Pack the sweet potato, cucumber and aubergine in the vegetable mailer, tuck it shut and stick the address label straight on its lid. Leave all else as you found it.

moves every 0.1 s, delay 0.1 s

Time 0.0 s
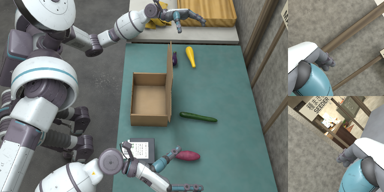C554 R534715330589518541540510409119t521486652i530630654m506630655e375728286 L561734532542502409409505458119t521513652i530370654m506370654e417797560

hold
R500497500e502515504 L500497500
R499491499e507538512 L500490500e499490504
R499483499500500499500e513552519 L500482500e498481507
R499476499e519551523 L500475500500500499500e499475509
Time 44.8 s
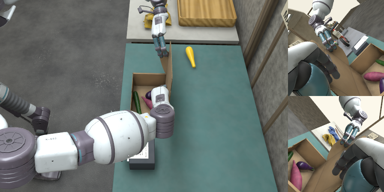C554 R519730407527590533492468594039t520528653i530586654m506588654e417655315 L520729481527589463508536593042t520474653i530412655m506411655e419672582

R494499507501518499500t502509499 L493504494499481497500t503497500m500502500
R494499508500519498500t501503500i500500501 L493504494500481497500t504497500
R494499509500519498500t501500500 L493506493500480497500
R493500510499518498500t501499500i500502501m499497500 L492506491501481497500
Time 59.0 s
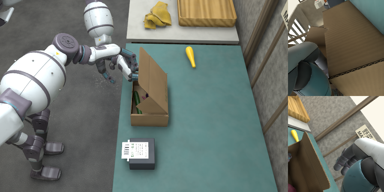C554 R478696422539591488580472553067t521514653i530602654m506602654e397632303 L504759470599515501497514599000t521457652i530440654m506437654e416687584

R537501543513516517500e544489547
R537502544514516517500e541494547
R537504543514516517500
R538506541513515516500
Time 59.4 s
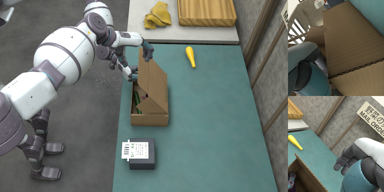C554 R491697440514599500595486529067t521514653i530602654m506602654e415627322 L504759470599515501497514599000t521457652i530440654m506437654e416687584

R537511536512514514500
R532520524508509509500e524514529
R524528511504504503500
R511530501 Lt503485495m500504497
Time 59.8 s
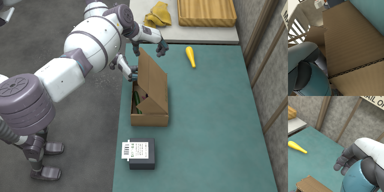C554 R505704454497599512599501513067t521514653i530602654m506602654e429632339 L504759470599515501497514599000t521457652i530440654m506437654e416687584

R499528498501501497500
R490521499500500496500
R484519500500500496500e498506493
R483519500500500497500e499505495
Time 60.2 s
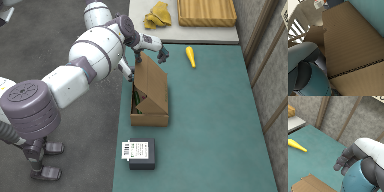C554 R503712454500599513599498512066t521515653i530602654m506602654e430637338 L504760470599516501497514599000t522457652i530440654m506437653e416687584

R485522500t500498500e500508496
R490524500500500500500e502511498
R494528499500500502500t500497500e504513501
R499528500500500503500t499497500e505512503
